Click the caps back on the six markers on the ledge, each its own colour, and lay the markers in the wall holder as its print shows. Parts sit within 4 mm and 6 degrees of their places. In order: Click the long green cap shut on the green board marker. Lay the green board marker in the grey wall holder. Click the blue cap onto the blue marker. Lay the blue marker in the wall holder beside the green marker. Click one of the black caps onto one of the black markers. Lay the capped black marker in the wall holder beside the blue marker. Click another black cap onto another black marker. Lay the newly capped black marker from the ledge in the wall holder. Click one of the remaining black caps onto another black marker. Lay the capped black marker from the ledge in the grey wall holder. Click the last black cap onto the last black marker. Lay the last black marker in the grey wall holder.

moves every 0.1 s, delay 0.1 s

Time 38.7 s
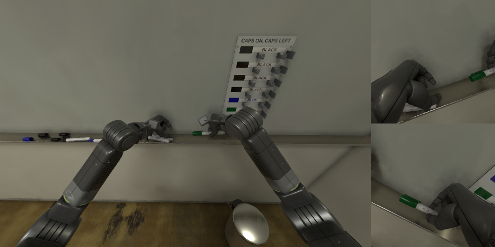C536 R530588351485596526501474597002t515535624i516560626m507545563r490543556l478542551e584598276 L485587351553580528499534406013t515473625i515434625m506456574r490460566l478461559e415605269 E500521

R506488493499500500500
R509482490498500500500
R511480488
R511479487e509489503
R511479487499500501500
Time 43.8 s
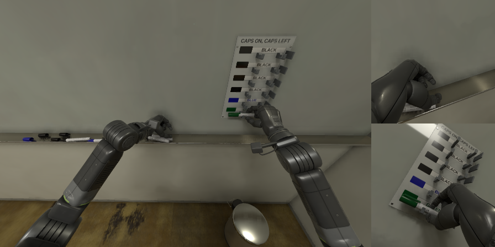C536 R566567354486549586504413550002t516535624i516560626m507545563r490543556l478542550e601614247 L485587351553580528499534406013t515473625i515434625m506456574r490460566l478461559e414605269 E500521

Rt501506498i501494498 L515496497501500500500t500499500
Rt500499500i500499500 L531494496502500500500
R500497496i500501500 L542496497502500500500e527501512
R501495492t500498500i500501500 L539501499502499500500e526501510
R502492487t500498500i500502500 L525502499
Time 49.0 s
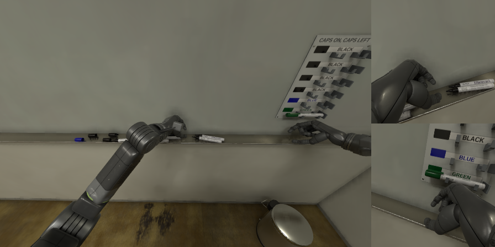C536 R617588345448574541501452588017t515524624i515569625m507543574r490540566l478539559e625594235 L500587351552579531500537407012t515472625i515434625m506456574r490460566l478461559e424605274 E500521

B501576501
B502578501
B502578500
B501578500
B501576501
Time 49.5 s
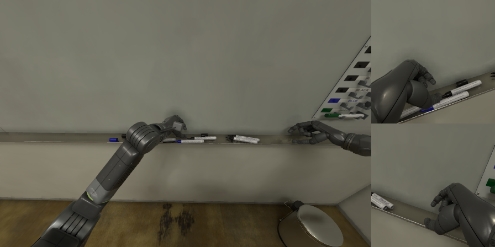C536 R617588345448574541501452588017t515524624i515569625m507543574r490540566l478539559e625594235 L501587351552579531500537407012t515472625i515434625m506456574r490460566l478461559e425605274 E500521

B501574501
B501573501
B501570500
B501567501
B501564500
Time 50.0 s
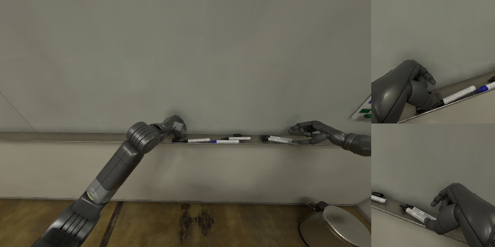C536 R617588345448575541501452588017t515524624i515569625m507543574r490540566l478539559e625594235 L501587351552579531500537407012t515472625i515434625m506456574r490460566l478461559e425605274 E500521

B501559501
B501554500
B501551501
B501546500
B501540501
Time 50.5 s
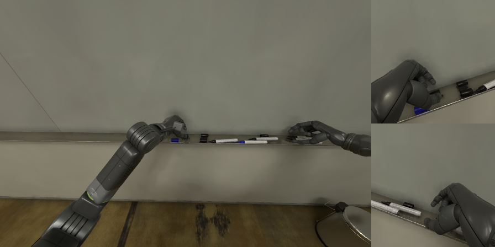C536 R617588345448574541501452588017t515524624i515569625m507543574r490540566l478539559e625594235 L501587351552579531500537407012t515472625i515434625m506456574r490460566l478461559e425605274 E500521

B501534500
B501528500
B500522500
B500516500
B500510500
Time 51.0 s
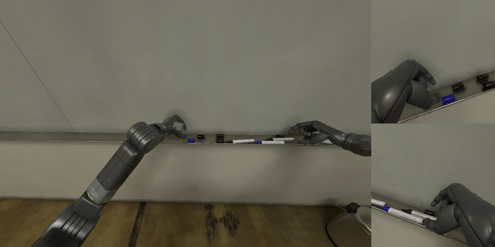C536 R617588345448575541501452588017t515524624i515569625m507543574r490540566l478539559e625594235 L501587351553579531500537407012t515472625i515434625m506456574r490460566l478461559e426605274 E500521

hold
hold
hold
hold
hold
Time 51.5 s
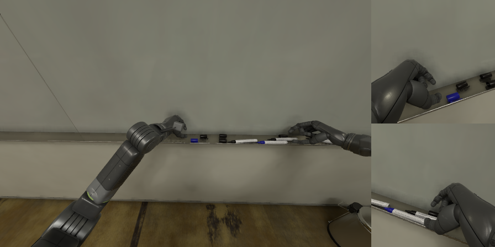C536 R617588345448574541501452588017t515524624i515569625m507543574r490540566l478539559e625594235 L501587351552579531499537407012t515472625i515434625m506456574r490460566l478461559e425605274 E500521

R489498496495500500500t500501500i500499500 L504500499493501500500
R479499494489501500500t500505500i500495500 L512502498486501500500
R470500491486501500500 L518503498482502500500
R466501490485501500500t500502500i500498500 L519505497482502500500e515481517
R464502489485501500500t500506499i501494499m500500499r500501498l501500499 L515506498482502500500e508477517
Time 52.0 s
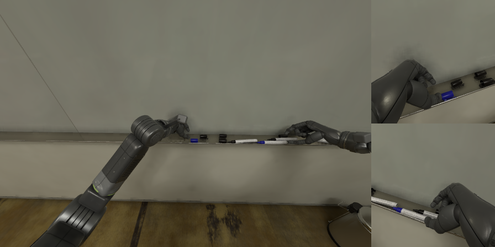C536 R610588343448579533502462593012t515528624i515566625m507543574r490540566l478539559e627591234 L505588350553583518498522402012t515472625i515434625m506456574r490460566l478461559e430602278 E500521

R465502489485501500500t500501500i500498500m499500501r500501500l501500500 L511506499484501500500e503476515
R470503491486501500500t500504499i500495499m499500500r500500499l501500499 L505507499489501500500e499484509
R476505493487501500500t499498500i499502500m500500501r500500501l500500501 L501508499e496493503
R486509496492501500500 L499509499498500500500e497499500
R494511499496500500500 L499507500498500500500
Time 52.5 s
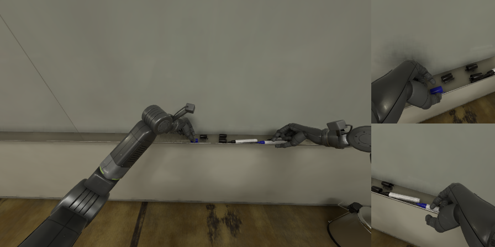C536 R596591338448584515503485599006t516532624i516562625m506543574r490540565l479539559e628587237 L510591349553585498496500400012t515472625i515434625m506456574r490460566l478461559e431593283 E500521

R499509502 L500504502
R500503504 L500502505
R499499504501500500500 L500500506501500500500
R499498504 L499499506502500500500
R499499504 L499500504
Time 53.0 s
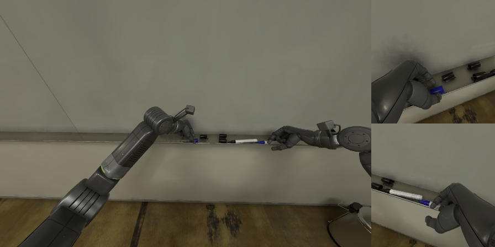C536 R594595339448585510504490599009t515529624i515564625m507543574r490541566l479539560e627588239 L510595351552585496496498400012t515472625i515434625m506456574r490460566l478461559e431593283 E500521

R500499505 L499501502502500500500
R499499505 L499504500
R499498504 L499506498502500500500
R499494503i500501501 L499505498
R500489502
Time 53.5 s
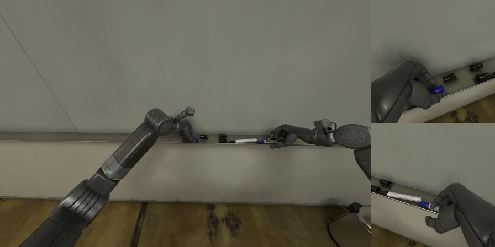C536 R594595342448585510503490599009t515529624i515564625m507543574r490541566l479539560e626588241 L510596352552585499496501400010t516471624i515434625m506456574r490460566l478461559e431594283 E500521

R499487507
R499490511 Lt498504500
R499494509
Lt497505500
R499498499 Lt497505501
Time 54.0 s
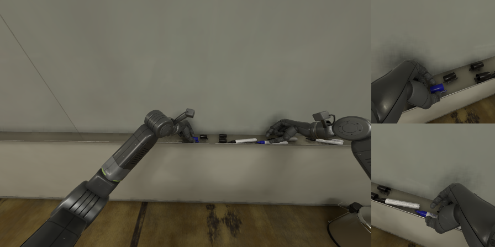C536 R594591346448585510503490599010t515529624i515564626m507543574r490541566l479539560e624587246 L510597352552585499496501400009t516469624i515434625m506456574r490460566l478461559e431595282 E500521

Lt497506501
hold
R499497495 Lt497507501
R499497488
R499498482500499500500 Lt497508502
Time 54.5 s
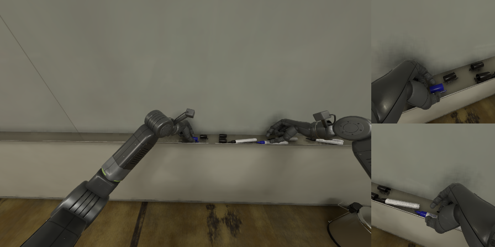C536 R594591345448585510504490599010t515529624i515564626m507543574r490541566l479540560e624587246 L510597352552585499496501400009t515469624i515434625m506456574r490460566l478461559e431595282 E500521

R500501480
R499505484 Lt497509502
R499510492 Lt497510501
R499510499500499500500
R499506503 Lt497511501
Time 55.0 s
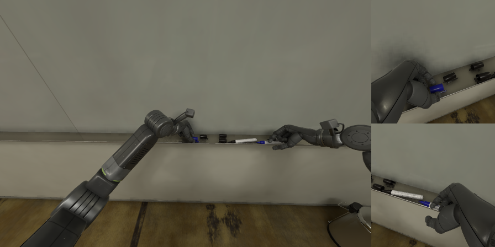C536 R594594338448585510503490599010t515529624i515564626m507543574r490541566l479540560e627587238 L510597352552585499496502400009t515469624i515434625m506456574r490460566l478461559e431595282 E500521

R499501504
R499499503
R499498503 Lt497511501
R499498503
R499499504 Lt497512502
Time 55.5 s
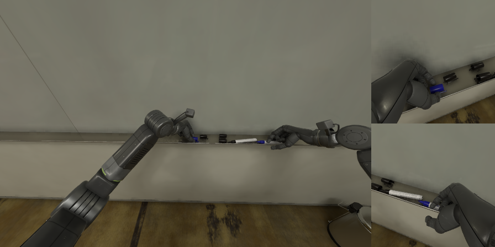C536 R594595341448585510502490599010t515529624i515564626m507543574r490541566l479539560e626588240 L510597352552585499496502400010t515470624i515434625m506456574r490460566l478461559e431595282 E500521

R499499504
R499496503 Lt497513502
R499491501
R499488503
R500488509 Lt496513501
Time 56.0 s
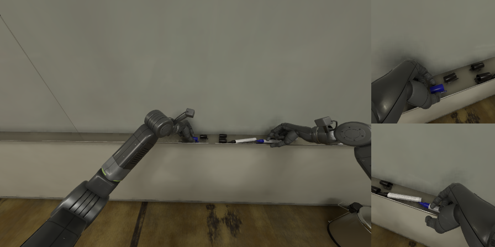C536 R594593342448585510502490599009t515529624i515564626m507543574r490541566l479540560e625588242 L510597352552585499496502400010t515470624i515434625m506456574r490460566l478461559e431595282 E500521

R499491511 Lt496514501
R499495506
hold
Lt496514501
hold
R499498498
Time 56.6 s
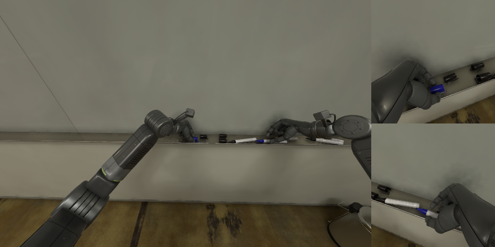C536 R594591346448585510502490599009t515529624i515564626m507543574r490541566l479539560e624587246 L510597352552585499496502400010t515471624i515434625m506456574r490460566l478461559e431595282 E500521

R499497493500502500500 Lt496515501
R500497487500503500500
R500499484500503499500 Lt496515502
R500503485500503499500
R499509491
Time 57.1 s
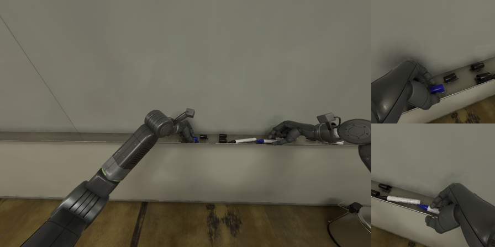C536 R594591341449585511505490599009t515529624i515564626m507543574r490541566l479539560e626586242 L510597352552585499496502400010t515471624i515434625m506456574r490460566l478461559e431595282 E500521

R500512497 Lt496516501
R499509501 Lt496516501
R499503503
R499500503 Lt496516501
R499498503
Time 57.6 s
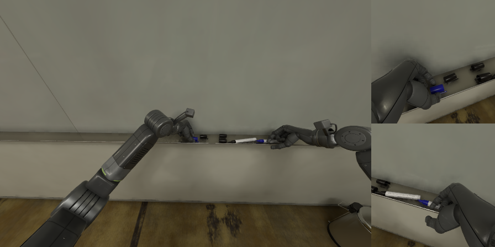C536 R594595341449585512507490599009t515529624i515564626m507543574r490541566l479540560e626588239 L510597352552585499496502400011t515471624i515434625m506456574r490460566l478461559e431594282 E500521

R499493502
R499489502 Lt496517501
R499487506
R499489511
R499493509
